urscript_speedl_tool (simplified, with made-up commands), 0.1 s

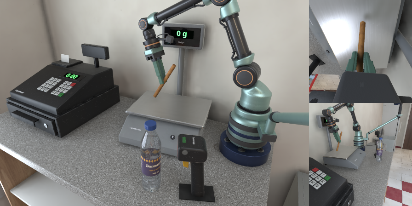R 34 321 829, 28 94 -19, 55 0 84, 13. Camera 530, 0 46 89, 100 0 0

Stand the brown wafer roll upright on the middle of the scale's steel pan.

speedl(in_tool([-0.059, -0.002, 0.019, -0.02, -0.94, 0.01]), a=5)
rq_move(214)
